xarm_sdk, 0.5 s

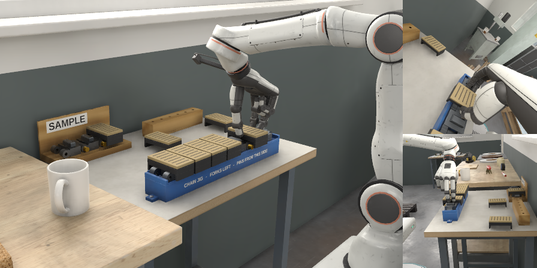R 520 -85 96, -2 0 -100, -1 -100 0, 54, tips 22 29 177, 34 104 178, 9 104 178, -14 61 80, -31 60 72. Base. Camera -295 1049 538, 63 -71 -32, -75 -66 2
arm.set_servo_cartesian([520.1, -85.1, 96.4, -179.8, 1.0, -0.7])
arm.set_gripper_position(335)
arm.move_thumb(22.1, 29.4, 176.5)
arm.move_index(34.0, 104.5, 178.1)
arm.move_middle(9.0, 104.4, 177.8)
arm.move_ring(-14.2, 60.7, 79.7)
arm.move_little(-31.1, 59.5, 72.4)
base.move(0.0, 0.0, 0.0)

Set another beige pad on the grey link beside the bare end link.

arm.set_servo_cartesian([520.0, -84.3, 95.9, -179.7, 1.0, -0.7])
arm.set_gripper_position(393)
arm.move_thumb(21.8, 23.8, 176.7)
arm.move_index(34.1, 110.3, 178.1)
arm.move_middle(9.2, 109.9, 177.9)
arm.move_ring(-14.3, 60.4, 80.5)
arm.move_little(-30.3, 58.0, 74.0)
base.move(0.1, -0.1, 0.0)
